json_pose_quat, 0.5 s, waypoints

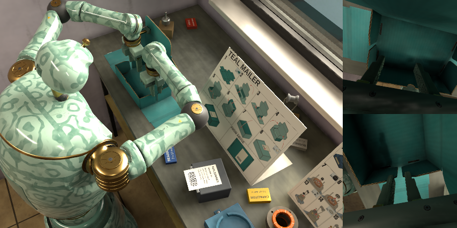R 481 18 77, 0 0 -100, 98 -19 0, 21. L 506 178 103, 1 0 -100, -20 -98 -1, 60. Base. Camera -88 -685 1116, 41 44 -80, 73 -68 0
{"right": {"position": [0.481, 0.018, 0.077], "rotation": [0.000, -0.772, -0.636, -0.001], "gripper": 0.021}, "left": {"position": [0.506, 0.178, 0.103], "rotation": [0.002, -0.995, 0.100, -0.007], "gripper": 0.060}, "base": [0.000, 0.000, 0.000]}

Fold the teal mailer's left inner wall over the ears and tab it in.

{"right": {"position": [0.481, 0.019, 0.062], "rotation": [0.003, -0.772, -0.635, 0.003], "gripper": 0.024}, "left": {"position": [0.529, 0.286, 0.106], "rotation": [-0.012, -0.995, 0.101, -0.001]}}
